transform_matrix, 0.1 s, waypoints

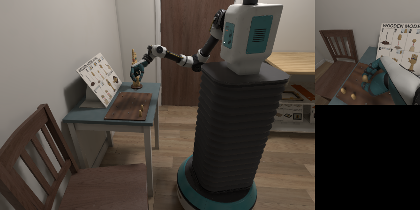R 515 -242 915, 8 65 -76, 99 -13 0, 10, tips 15 31 124, 23 56 125, 6 57 126, -10 42 56, -22 41 51. Base. Camera 537 874 1366, -11 -86 -50, -99 14 -2
matrix: 0.101 0.991 0.082 0.515 0.748 -0.130 0.650 -0.242 0.656 -0.004 -0.755 0.915; gripper: 0.010; thumb: 0.015 0.031 0.124; index: 0.023 0.056 0.125; middle: 0.006 0.057 0.126; ring: -0.010 0.042 0.056; little: -0.022 0.041 0.051
base: 0.000 0.000 0.000

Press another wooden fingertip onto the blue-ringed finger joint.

matrix: 0.162 0.978 0.133 0.550 0.750 -0.209 0.627 -0.265 0.641 -0.002 -0.768 1.034; gripper: 0.000; thumb: 0.016 0.045 0.120; index: 0.022 0.049 0.122; middle: 0.006 0.049 0.123; little: -0.021 0.040 0.052
base: 0.000 0.000 -0.001
